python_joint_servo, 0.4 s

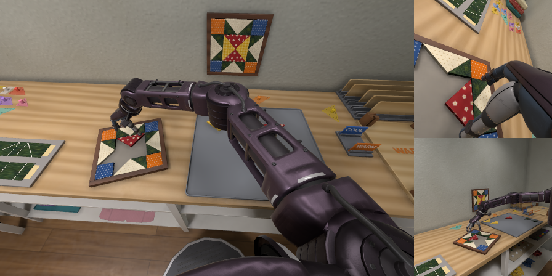R joints 84 3 -95 60 86 -45 2, 587 140 65, 0 0 -100, 56 83 0, 81, tips 12 -8 104, 20 86 106, 5 87 105, -8 34 55, -18 33 50. Torso joints 624. Base. Head -17 52. Camera 124 -22 518, 59 -18 -78, -29 -96 0
arm.servo_j([1.466, 0.052, -1.661, 1.046, 1.502, -0.789, 0.036])
arm.gripper.move(0.081)
arm.move_thumb(0.012, -0.008, 0.104)
arm.move_index(0.020, 0.086, 0.106)
arm.move_middle(0.005, 0.087, 0.105)
arm.move_ring(-0.008, 0.034, 0.055)
arm.move_little(-0.018, 0.033, 0.050)
torso.move(0.624)
base.move(0.000, 0.000, 0.000)
head.move(-0.299, 0.900)

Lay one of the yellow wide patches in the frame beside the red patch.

arm.servo_j([1.478, 0.287, -1.613, 1.191, 1.517, -0.824, -0.013])
arm.move_index(0.020, 0.086, 0.105)
